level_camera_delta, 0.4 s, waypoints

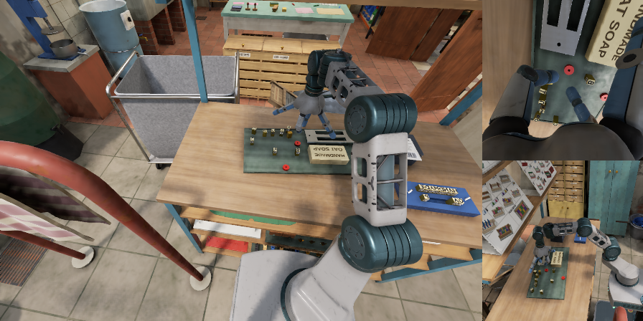R 248 553 603, 0 100 0, -56 0 -83, 25, tips 0 -22 157, 124 0 138, 0 22 158, -124 0 138. Base. Camera 652, 0 79 61, 100 0 0

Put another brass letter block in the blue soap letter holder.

R434519542501467500499t500500500i500500499m500500500r500500500 B500500500
